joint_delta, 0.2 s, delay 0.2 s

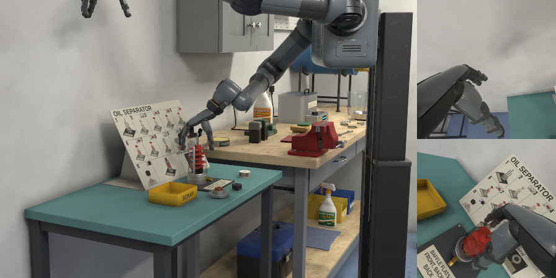R joints 36 33 -72 99 6 -73 87, 546 -31 136, 0 1 -100, 100 -9 0, 84, tips 16 -4 124, 28 96 125, 6 97 125, -13 40 66. L joints 85 39 -43 55 55 -82 27, 798 216 581, 0 2 -100, -100 -1 0, 96, tips 17 13 122, 29 -106 123, 6 -107 125, -18 -107 121. Torso joints 889. Base. Camera 446 1897 502, 3 -98 -17, -100 -3 0

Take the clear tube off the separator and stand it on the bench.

R500499499497499502500477t500512500i499487500m500487500r500500499 B500500500
